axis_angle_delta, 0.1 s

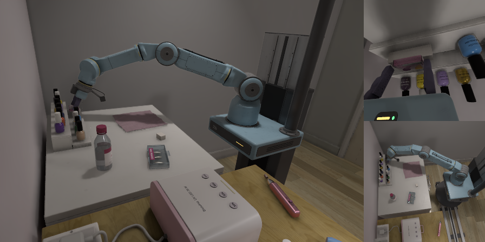R 790 -288 798, 45 0 -89, 1 100 1, 68. Base. Camera 841 744 1161, -46 -80 -39, -88 48 7

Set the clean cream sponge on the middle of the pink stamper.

position: -0.2 0.3 0.5
base: 0.0 0.0 0.0
